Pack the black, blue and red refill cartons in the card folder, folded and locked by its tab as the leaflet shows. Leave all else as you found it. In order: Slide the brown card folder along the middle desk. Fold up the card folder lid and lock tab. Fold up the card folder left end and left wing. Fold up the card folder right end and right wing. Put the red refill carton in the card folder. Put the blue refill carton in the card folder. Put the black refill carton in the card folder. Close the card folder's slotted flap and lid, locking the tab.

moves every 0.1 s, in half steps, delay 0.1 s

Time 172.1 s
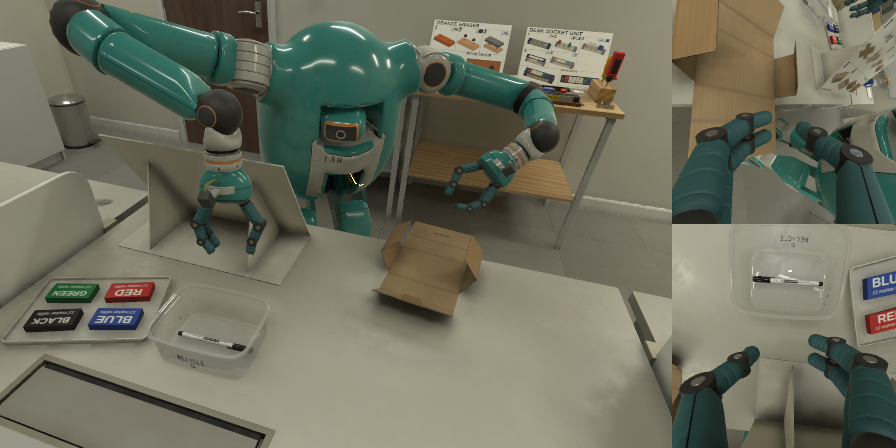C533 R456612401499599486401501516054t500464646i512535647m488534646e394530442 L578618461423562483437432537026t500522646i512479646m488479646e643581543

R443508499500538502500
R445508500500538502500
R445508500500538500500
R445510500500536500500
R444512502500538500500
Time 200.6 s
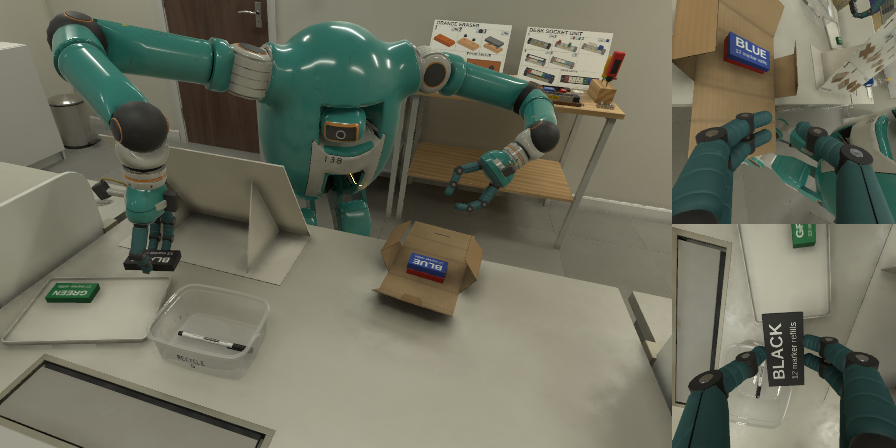C533 R429612392486599500501501600037t500473645i512527647m488528646e387537448 L578618461423562483437432537026t500522646i512479646m488479646e643581543

R611480519502508498500
R610482521500508498500
R610484523500508500500
R610488523500510500500
R612490524500510498500
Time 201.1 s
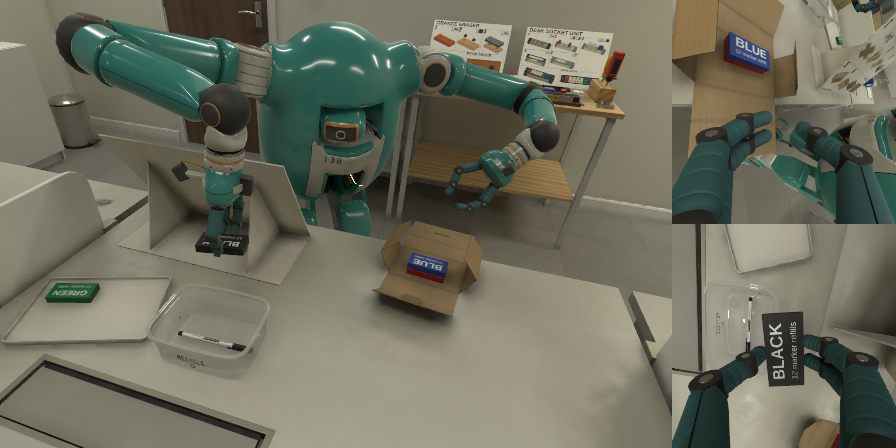C533 R459606398486599501509500600037t500473645i512527647m488528646e400535434 L578618461423562483437432537026t500522646i512479646m488479646e643581543

R611494525500510498500e578490448
R611498527502510498500e583490451
R608502529502510500500e588496455
R608506531500510500500e591500459
R608506531500510500500
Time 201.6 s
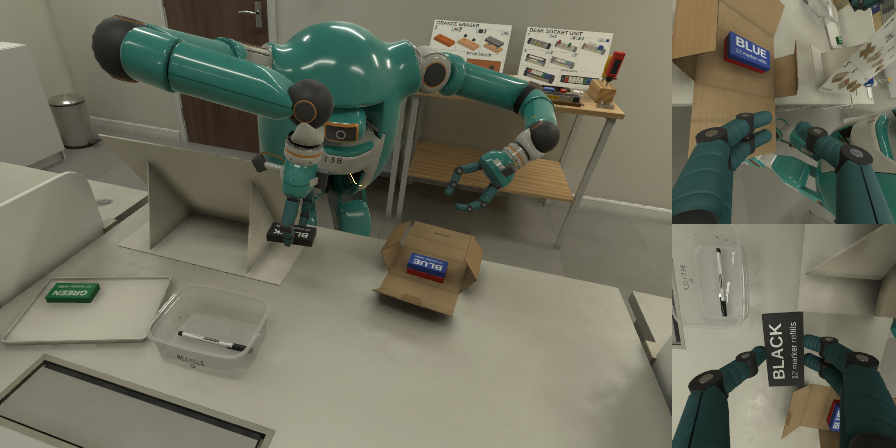C533 R488606405486599503518500598037t500473645i512527647m488528646e421534420 L578618461423562483437432537026t500522646i512479646m488479646e643581543

R608508531500510498500
R607516533500510498500
R607516535500508498500
R605518534500508500500
R605520534500510500500e607510500
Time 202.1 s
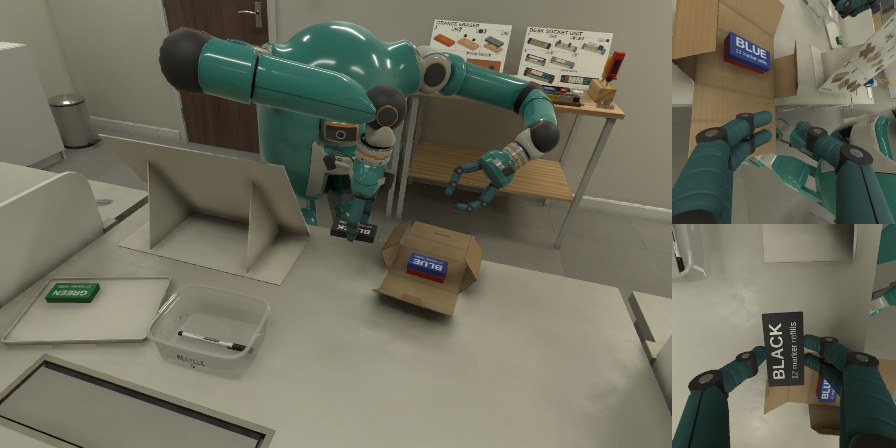C533 R520610415486599504527500596037t500473645i512527647m488528646e454537412 L578618461423562483437432537026t500522646i512479646m488479646e643581543

R605524536498510498500e603510507
R603524536498510498500
R603526536500510498500
R603530536500508498500
R591542533498508500500
